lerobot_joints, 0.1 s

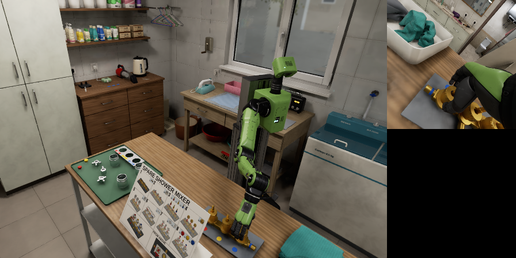R joints 51 36 53 -79 38, 617 -571 901, 0 0 -100, 47 -88 0, 50, tips 15 14 124, 21 79 126, 4 79 125, -13 81 121. Torso joints 637. Base. Camera 1180 -1098 1775, -80 38 -47, 42 91 3
{"j1.pos": 51.4, "j2.pos": 36.3, "j3.pos": 52.8, "j4.pos": -79.4, "j5.pos": 37.9, "grip.pos": 52, "thumb_x.pos": 14.9, "thumb_y.pos": 13.6, "thumb_z.pos": 124.2, "index_x.pos": 20.8, "index_y.pos": 78.6, "index_z.pos": 125.6, "middle_x.pos": 3.9, "middle_y.pos": 79.1, "middle_z.pos": 125.4, "ring_x.pos": -12.8, "ring_y.pos": 80.5, "ring_z.pos": 121.2, "t1.pos": 637.1, "forward.pos": 0.0, "left.pos": 0.0, "turn_left.pos": 0.0}

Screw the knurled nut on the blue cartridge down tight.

{"j1.pos": 53.0, "j2.pos": 33.8, "j3.pos": 51.7, "j4.pos": -77.7, "j5.pos": 33.9, "grip.pos": 53, "thumb_x.pos": 15.4, "thumb_y.pos": 13.3, "thumb_z.pos": 124.9, "index_x.pos": 20.9, "index_y.pos": 79.2, "index_z.pos": 125.6, "middle_x.pos": 4.0, "middle_y.pos": 80.2, "middle_z.pos": 125.4, "ring_x.pos": -12.7, "ring_y.pos": 80.9, "ring_z.pos": 121.3, "t1.pos": 637.0, "forward.pos": 0.0, "left.pos": 0.0, "turn_left.pos": 0.0}
